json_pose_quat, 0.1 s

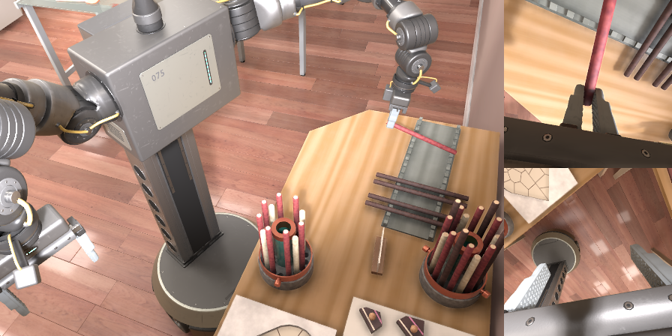R 420 -479 1249, 0 0 -100, 0 -100 0, 110. L 460 463 942, -6 -15 -99, 46 -88 11, 13. Base. Camera 901 -459 1813, -53 44 -73, 71 70 -10
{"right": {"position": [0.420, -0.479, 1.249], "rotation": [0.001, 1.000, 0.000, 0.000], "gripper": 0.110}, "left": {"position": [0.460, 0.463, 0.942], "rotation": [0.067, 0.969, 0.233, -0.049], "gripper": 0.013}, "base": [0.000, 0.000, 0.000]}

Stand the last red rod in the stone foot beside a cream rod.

{"right": {"position": [0.420, -0.479, 1.248], "rotation": [0.000, 1.000, 0.000, 0.000]}, "left": {"position": [0.468, 0.412, 0.965], "rotation": [0.100, 0.956, 0.254, -0.106], "gripper": 0.000}, "base": [0.000, 0.000, -0.001]}
